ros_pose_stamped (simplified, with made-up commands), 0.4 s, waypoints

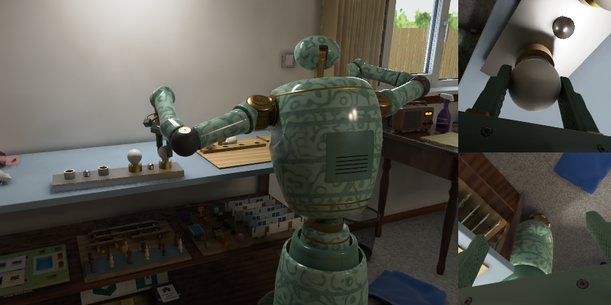R 459 -369 170, 0 1 -100, -33 -94 -1, 110. L 273 558 90, 0 -1 -100, 88 47 0, 51. Base. Camera -1203 734 522, 92 -27 -28, -28 -96 1
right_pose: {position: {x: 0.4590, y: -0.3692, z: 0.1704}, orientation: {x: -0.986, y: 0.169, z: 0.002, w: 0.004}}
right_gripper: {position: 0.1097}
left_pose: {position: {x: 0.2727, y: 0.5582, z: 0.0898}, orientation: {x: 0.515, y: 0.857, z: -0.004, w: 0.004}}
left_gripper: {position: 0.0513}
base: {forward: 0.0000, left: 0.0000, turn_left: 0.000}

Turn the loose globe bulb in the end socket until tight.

right_pose: {position: {x: 0.4593, y: -0.3692, z: 0.1706}, orientation: {x: -0.985, y: 0.173, z: 0.000, w: -0.002}}
right_gripper: {position: 0.1100}
left_pose: {position: {x: 0.2725, y: 0.5585, z: 0.0882}, orientation: {x: 0.854, y: 0.520, z: 0.000, w: 0.004}}
left_gripper: {position: 0.0418}
base: {forward: -0.0008, left: 0.0003, turn_left: 0.001}
